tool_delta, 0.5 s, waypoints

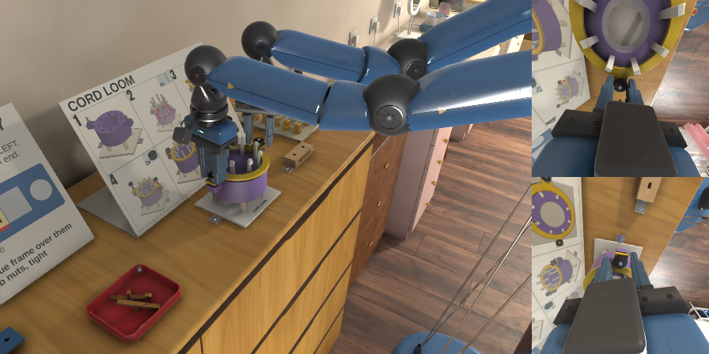R -7 523 891, 0 100 0, 98 0 -18, 35. L -98 524 752, 0 100 0, 79 0 -61, 25. Camera 1676, 1 58 82, 100 -2 0

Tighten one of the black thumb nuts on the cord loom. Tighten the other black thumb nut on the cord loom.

R499500485500500500500 L500500486500500500510
